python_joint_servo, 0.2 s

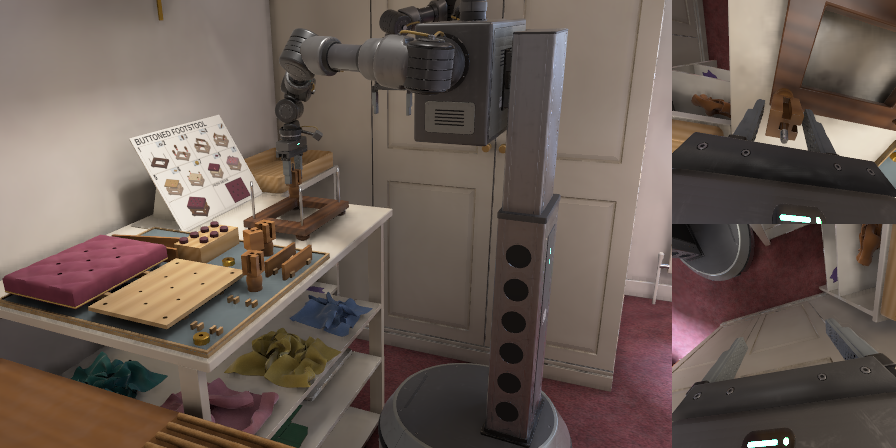R joints 127 57 -126 122 -77 14 -119, 429 -401 253, 0 0 -100, 100 -1 0, 110. L joints 96 -11 -127 59 -59 24 -14, 590 -3 102, 0 0 -100, -2 100 0, 53. Torso joints 776. Base. Camera -375 1515 575, 45 -83 -33, -88 -47 -3
right.servo_j([2.211, 0.993, -2.203, 2.121, -1.337, 0.244, -2.079])
right.gripper.move(0.110)
left.servo_j([1.669, -0.200, -2.214, 1.028, -1.031, 0.414, -0.238])
left.gripper.move(0.053)
torso.move(0.776)
base.move(0.000, 0.000, 0.000)

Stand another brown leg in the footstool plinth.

left.servo_j([1.699, -0.193, -2.197, 1.048, -1.048, 0.425, -0.234])
